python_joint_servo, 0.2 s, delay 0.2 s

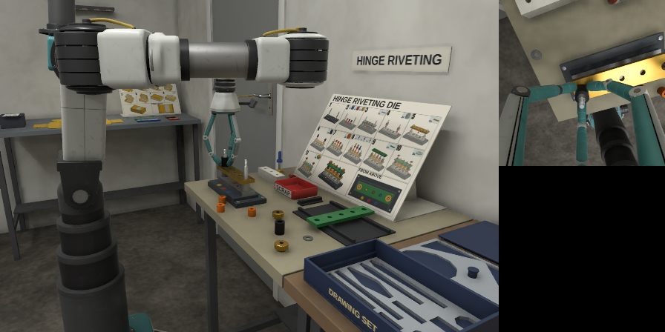R joints 96 21 -89 108 -89 91 43, 400 47 81, -1 0 -100, -71 -70 1, 20, tips 0 -16 198, 14 7 199, -16 9 199. Torso joints 280. Base. Camera 28 -931 356, 40 88 -27, 91 -42 0
arm.servo_j([1.667, 0.361, -1.557, 1.893, -1.557, 1.584, 0.754])
arm.gripper.move(0.020)
arm.move_thumb(0.000, -0.016, 0.198)
arm.move_index(0.014, 0.007, 0.199)
arm.move_middle(-0.016, 0.009, 0.199)
torso.move(0.280)
base.move(0.000, 0.000, 0.000)

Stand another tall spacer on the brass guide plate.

arm.gripper.move(0.028)
arm.move_thumb(0.000, -0.021, 0.198)
arm.move_index(0.019, 0.011, 0.199)
arm.move_middle(-0.019, 0.010, 0.199)
